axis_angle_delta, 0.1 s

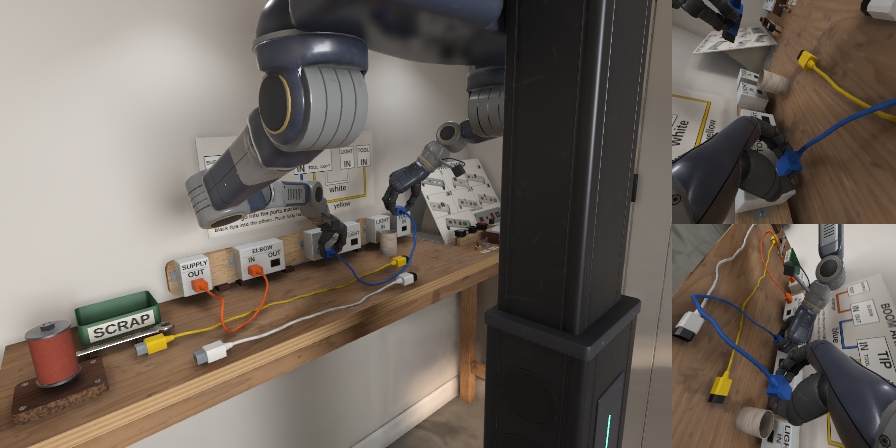R 441 -312 1053, 44 -16 -88, 35 94 0, 25, tips 15 27 124, 24 67 125, 6 67 125, -10 43 56, -22 42 51. L 568 -146 940, 45 -1 -89, -3 100 -2, 25, tips 15 -26 124, 24 -66 126, 7 -67 125, -10 -43 56, -22 -41 51. Base. Camera -293 467 1250, 78 -58 -21, -61 -79 -6

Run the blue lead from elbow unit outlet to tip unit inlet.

right position: 0.0 0.0 0.0; gripper: 1.0; thumb: 0.1 1.4 -0.4; index: -0.1 -0.7 -0.2; middle: 0.0 -0.6 -0.2; ring: 0.0 0.0 0.0; little: 0.0 0.0 0.0
left position: 0.5 0.0 0.0; rotation: 0.42 -0.48 -0.77 0.4; gripper: 1.0; thumb: 0.1 -1.3 -0.3; index: -0.1 0.7 -0.2; middle: 0.0 0.5 -0.1; ring: 0.0 0.0 0.0; little: 0.0 0.0 0.0
base: 0.0 0.0 0.0
